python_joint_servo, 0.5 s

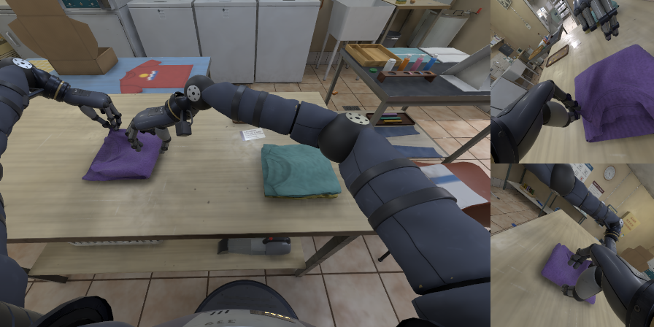R joints 85 -6 -83 68 109 -43 -33, 469 284 948, -3 34 -94, -9 94 34, 41, tips 15 19 124, 24 75 126, 6 75 125, -10 40 66, -22 39 59. L joints 81 54 -66 37 118 -94 -84, 591 470 917, 1 -13 -99, -35 93 -13, 0, tips 16 -37 126, 25 -50 126, 9 -51 127, -10 -42 56, -22 -42 51. Torso joints 599. Base. Head 3 50. Camera 127 5 1306, 64 3 -77, 5 -100 0
right.servo_j([1.477, -0.108, -1.447, 1.192, 1.905, -0.758, -0.568])
right.gripper.move(0.041)
right.move_thumb(0.015, 0.019, 0.124)
right.move_index(0.024, 0.075, 0.126)
right.move_middle(0.006, 0.075, 0.125)
right.move_ring(-0.010, 0.040, 0.066)
right.move_little(-0.022, 0.039, 0.059)
left.servo_j([1.406, 0.936, -1.144, 0.646, 2.052, -1.640, -1.458])
left.gripper.move(0.000)
left.move_thumb(0.016, -0.037, 0.126)
left.move_index(0.025, -0.050, 0.126)
left.move_middle(0.009, -0.051, 0.127)
left.move_ring(-0.010, -0.042, 0.056)
left.move_little(-0.022, -0.042, 0.051)
torso.move(0.599)
base.move(0.000, 0.000, 0.000)
head.move(0.054, 0.874)

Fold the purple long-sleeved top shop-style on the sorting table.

right.move_little(-0.021, 0.039, 0.059)
left.servo_j([1.421, 0.882, -1.122, 0.455, 2.072, -1.721, -1.559])
left.move_thumb(0.018, -0.065, 0.115)
left.move_index(0.020, -0.038, 0.121)
left.move_middle(0.005, -0.038, 0.120)
left.move_little(-0.021, -0.042, 0.051)
